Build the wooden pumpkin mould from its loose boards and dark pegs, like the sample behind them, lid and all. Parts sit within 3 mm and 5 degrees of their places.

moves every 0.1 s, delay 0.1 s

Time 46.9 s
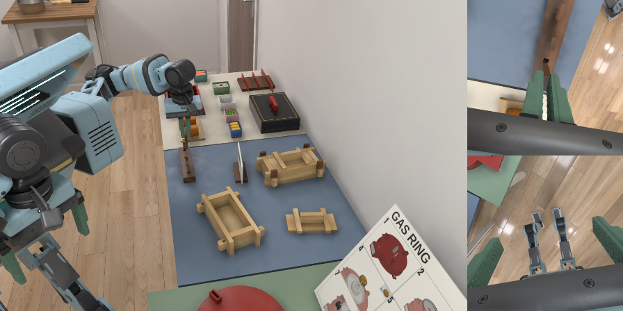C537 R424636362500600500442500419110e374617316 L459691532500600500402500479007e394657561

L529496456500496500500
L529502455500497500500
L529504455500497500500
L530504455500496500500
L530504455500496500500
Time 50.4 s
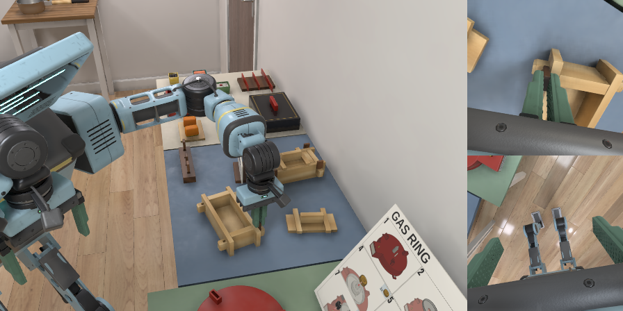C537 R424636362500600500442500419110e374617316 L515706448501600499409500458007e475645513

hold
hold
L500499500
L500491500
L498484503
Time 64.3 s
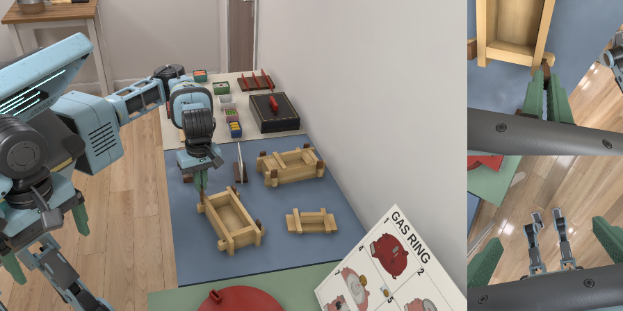C537 R424636362500600500442500419110e374617316 L476696473501600500409501458007e450651544

L501508500
L500509500
L500512500
L500514500
L500513500
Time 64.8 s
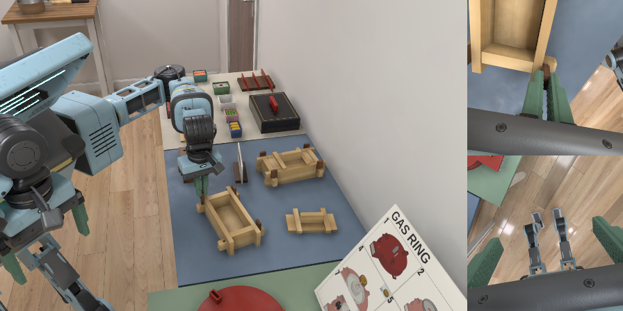C537 R424636362500600500442500419110e374617316 L476701473501600500409501458007e450651544

L500511500
L500506500
hold
hold
L500500500500500500519
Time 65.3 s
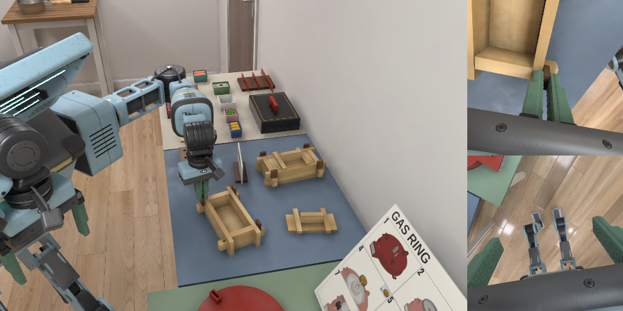C537 R424636362500600500442500419110e374617316 L476706473501600500409501458007e450651545

hold
hold
hold
L500495500
L500487501
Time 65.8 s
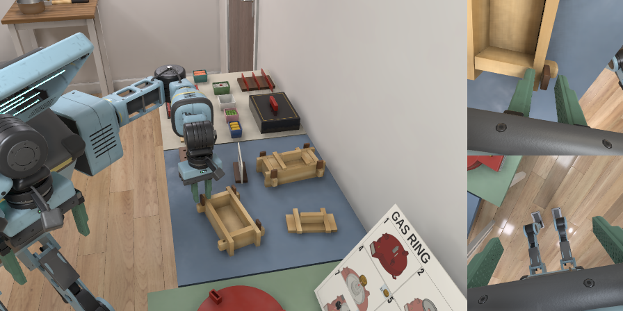C537 R424636362500600500442500419110e374617316 L476705473501600500409501458026e450651545

L498480508500501500500
L493478520500503500500
L488484534500506500500
L485496544500508500500
L483505548500508500500
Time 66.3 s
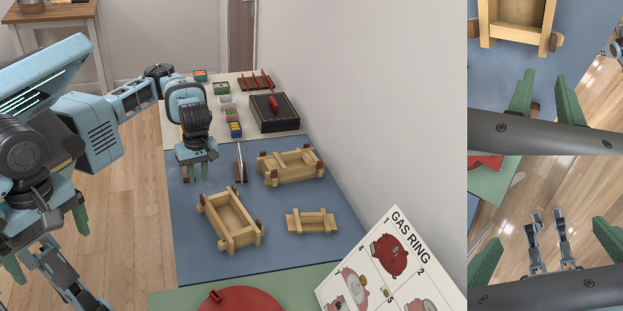C537 R424636362500600500442500419110e374617316 L473696484501600500407501463026e441652550

L482507549500508500500
L483507547501508500500
L485506543501507500500
L488505534500506500500
L492503524500504500500
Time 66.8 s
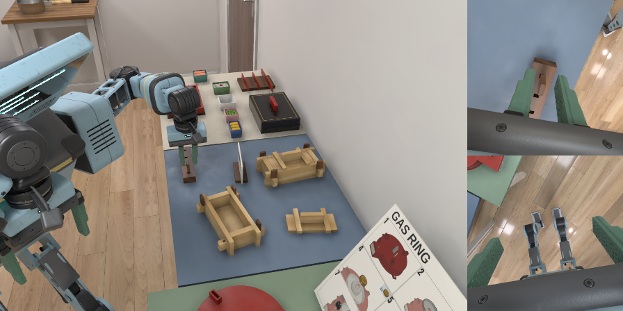C537 R424636362500600500442500419110e374617316 L463700509501600501403501477026e411659560

L496502513
L499501505501501500500
hold
hold
L501506500
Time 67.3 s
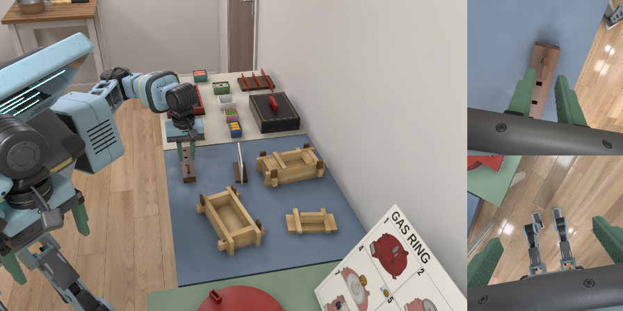C537 R424636362500600500442500419110e374617316 L462701514500600501402501480026e403660561

L501512500
L500513500
L500510499
L500506499
hold
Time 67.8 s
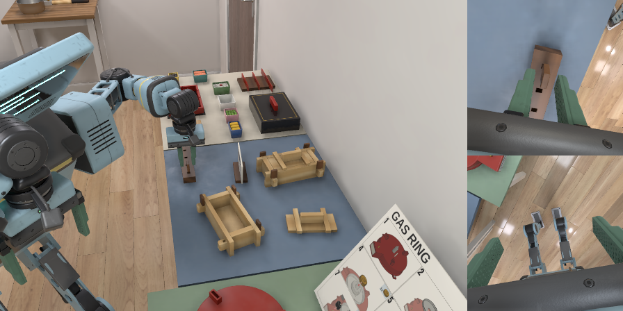C537 R424636362500600500442500419110e374617316 L462706514500600501402501480026e403661561

hold
L500499500500500500474
hold
L500500500
hold
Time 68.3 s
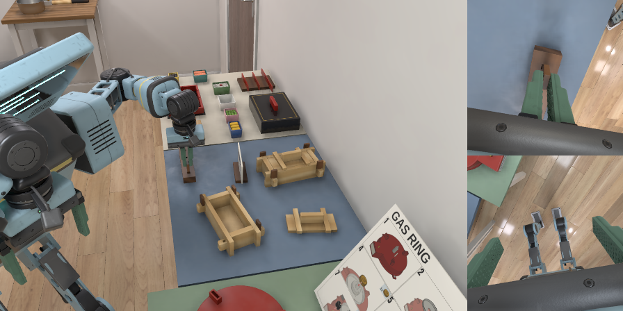C537 R424636362500600500442500419110e374617316 L462706514500600501402501480007e403661561

hold
hold
L500492500
L501481500
L502469497
L503460493500499500500
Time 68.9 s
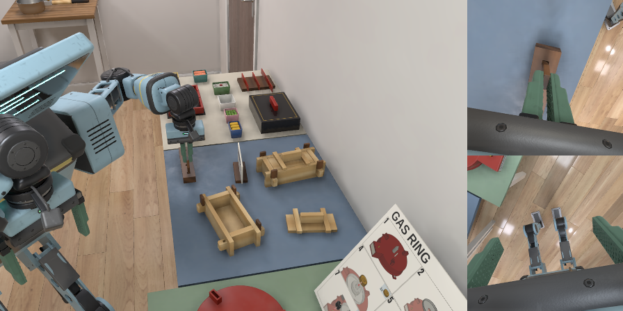C537 R424636362500600500442500419110e374617316 L462700514501600501402501480007e403661561

L507461481500498500500
L512467468500497500500
L517480458500496501500
L519493453500496501500
L519500452500496500500
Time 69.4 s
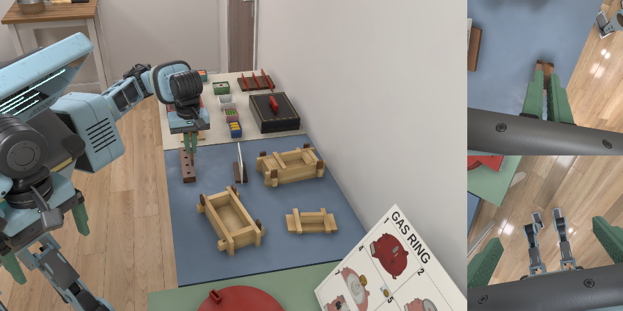C537 R424636362500600500442500419110e374617316 L468684498500600501403501475007e424656558

L518502451500496500500
L519502451500495500500
L519502451499495499500
L520502451499496499500
L520502452500496500500
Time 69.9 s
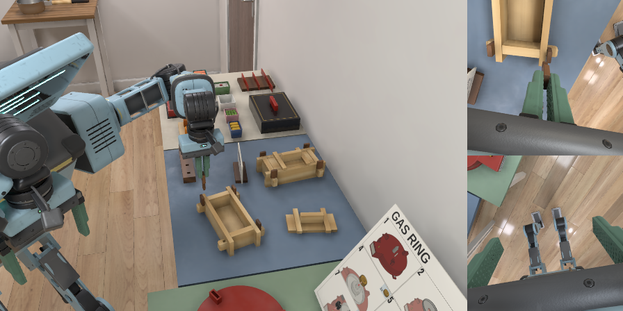C537 R424636362500600500442500419110e374617316 L479685471501600501406501467007e452649543

L519502452500495500500
L519502452500495499500
L519503453499496499500
L518506456499497499500
L513514468499497499500
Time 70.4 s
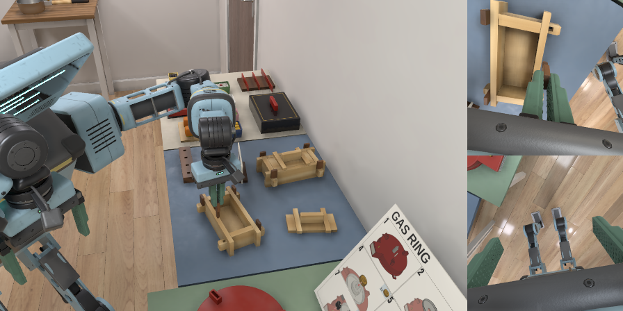C537 R424636362500600500442500419110e374617316 L489686444501600501409501459007e471643520

L508522481
L503522492
L501517498500500500500e500500498
L500509500e499496501
Le499497502
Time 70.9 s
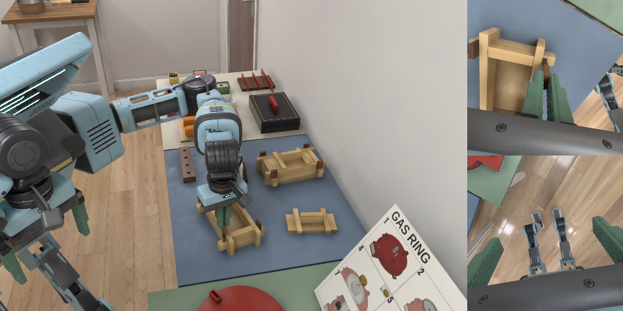C537 R424636362500600500442500419110e374617316 L492695437501600500410501457007e475643511

hold
hold
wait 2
L501503500
L501506501499500501500
L501508500
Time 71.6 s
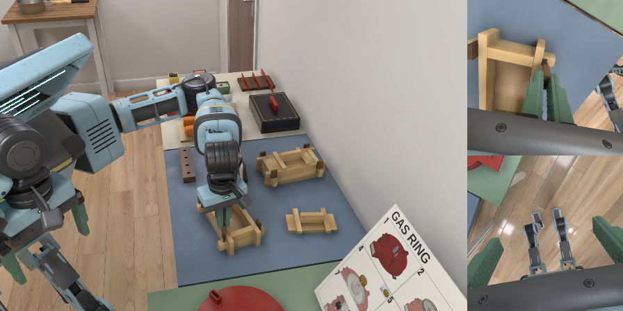C537 R424636362500600500442500419110e374617316 L492696437501600500410501457007e475643511

L500509500
L500512500
L500513500
L500512500
L500511501e501499500
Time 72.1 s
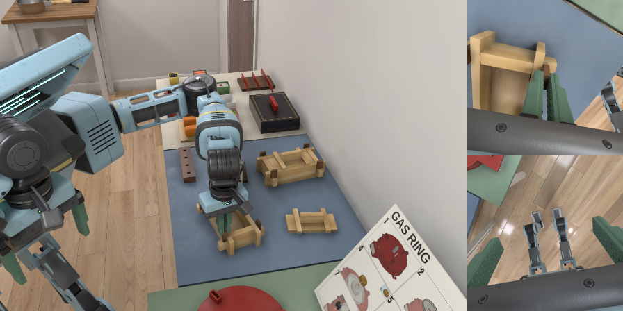C537 R424636362500600500442500419110e374617316 L493702437500600499410500457007e475645512

Le500498500
L500501500
hold
hold
L500500500500500500525
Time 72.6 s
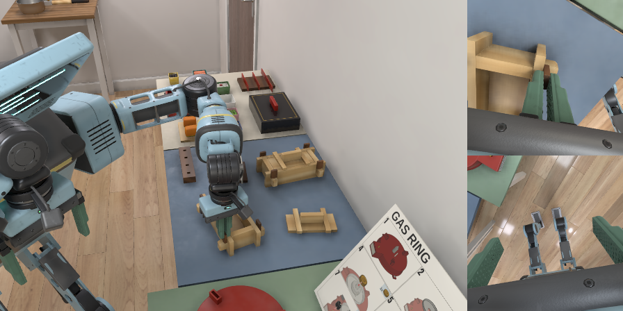C537 R424636362500600500442500419110e374617316 L493705437500600499410500457007e475644512

hold
hold
hold
L500495500
L500487500
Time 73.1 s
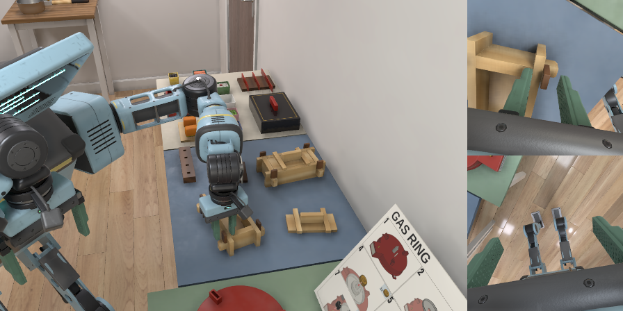C537 R424636362500600500442500419110e374617316 L493705437500600499410500457032e475644512

L508480502500495500504
L521478508500488500500
L534484513500482500500
L544496517501477500500
L549505519501473500500
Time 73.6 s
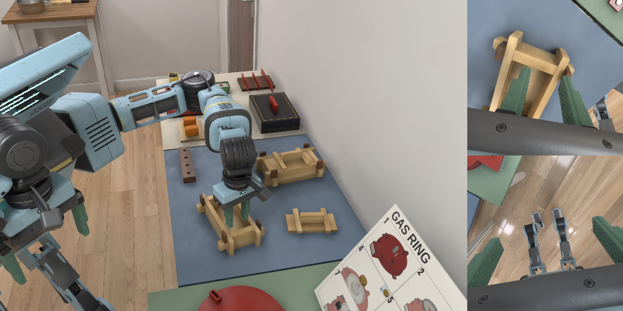C537 R424636362500600500442500419110e374617316 L501696440500600499417500444036e474641513

L550507519500473499500
L550507519500473499500e505506491
L551507520500472499500
L551508520500473499500
L550506519500473499500
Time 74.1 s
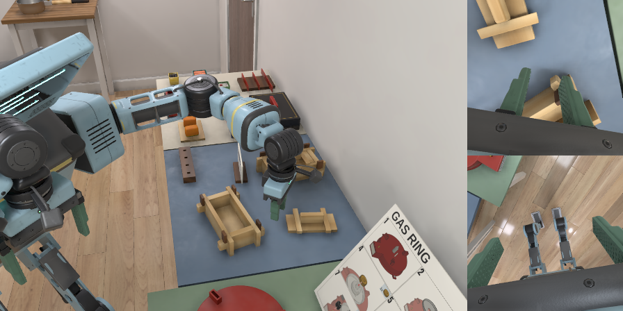C537 R424636362500600500442500419110e374617316 L530700452500600499461500408036e476643508

L547506518501475499500
L541506515501479499500
L534507512500482499500
L522510508500488499500
L511511504501494499500
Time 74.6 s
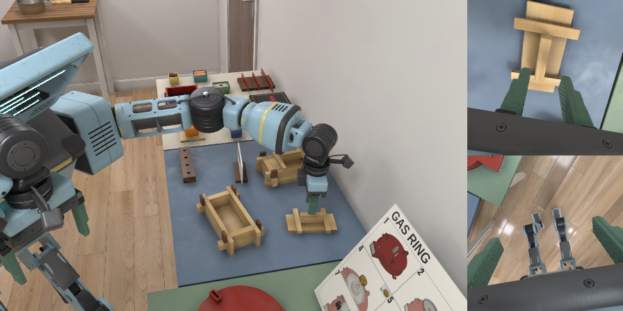C537 R424636362500600500442500419110e374617316 L552703461500600500500500400036e481645492

L504507501
hold
hold
hold
L500506500
L499512500
